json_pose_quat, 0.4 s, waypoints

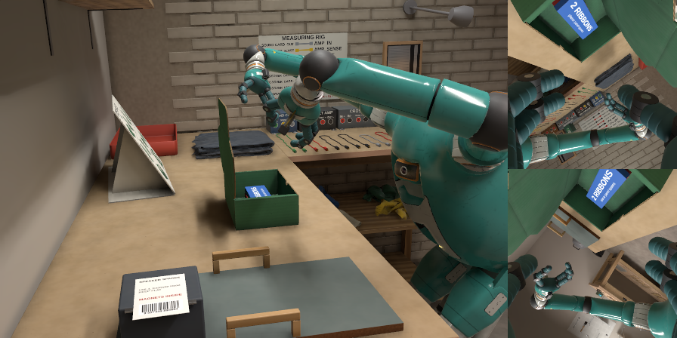R 521 -176 247, 9 80 -60, -75 -34 -56, 99, tips 0 -59 145, 12 57 147, -12 57 147. L 522 167 249, 10 -80 -60, 76 -32 56, 47, tips 0 32 145, 12 -33 146, -12 -33 146. Base. Camera 749 1202 455, -14 -95 -27, -99 16 -3
{"right": {"position": [0.521, -0.176, 0.247], "rotation": [0.423, -0.804, 0.390, 0.149], "gripper": 0.099, "thumb": [0.000, -0.059, 0.145], "index": [0.012, 0.057, 0.147], "middle": [-0.012, 0.057, 0.147]}, "left": {"position": [0.522, 0.167, 0.249], "rotation": [0.424, 0.800, 0.397, -0.149], "gripper": 0.047, "thumb": [0.000, 0.032, 0.145], "index": [0.012, -0.033, 0.146], "middle": [-0.012, -0.033, 0.146]}, "base": [0.000, 0.000, 0.000]}

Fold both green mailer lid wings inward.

{"right": {"position": [0.587, -0.173, 0.268], "rotation": [0.566, -0.698, 0.374, 0.230], "gripper": 0.074, "thumb": [0.000, -0.049, 0.146], "index": [0.012, 0.040, 0.147], "middle": [-0.012, 0.039, 0.147]}, "left": {"position": [0.589, 0.164, 0.269], "rotation": [0.568, 0.693, 0.381, -0.228], "gripper": 0.055, "thumb": [0.000, 0.037, 0.146], "index": [0.012, -0.036, 0.146], "middle": [-0.012, -0.036, 0.147]}}
